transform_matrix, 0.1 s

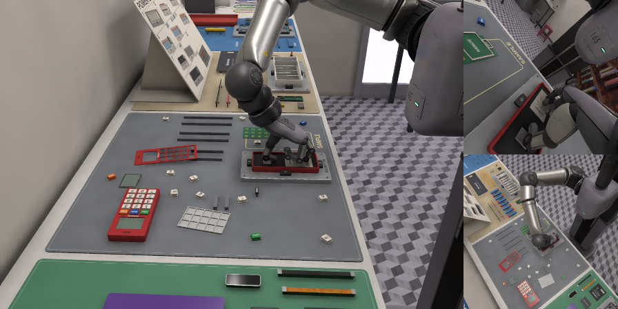R 350 6 14, 5 0 -100, -100 -1 -5, 24, tips 13 13 90, 14 64 89, 5 37 62, -8 34 55. Base. Camera 417 764 473, 5 -86 -50, -100 -6 -1
matrix: 0.006 -0.999 0.049 0.350 -1.000 -0.006 0.001 0.006 -0.001 -0.049 -0.999 0.014; gripper: 0.024; thumb: 0.013 0.013 0.090; index: 0.014 0.064 0.089; middle: 0.005 0.037 0.062; ring: -0.008 0.034 0.055
base: 0.000 0.000 0.000

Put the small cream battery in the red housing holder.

matrix: 0.009 -0.999 0.054 0.351 -1.000 -0.009 0.000 0.005 0.001 -0.054 -0.999 0.012; gripper: 0.017; thumb: 0.014 0.020 0.089; index: 0.014 0.058 0.090; middle: 0.005 0.037 0.059; ring: -0.008 0.034 0.053
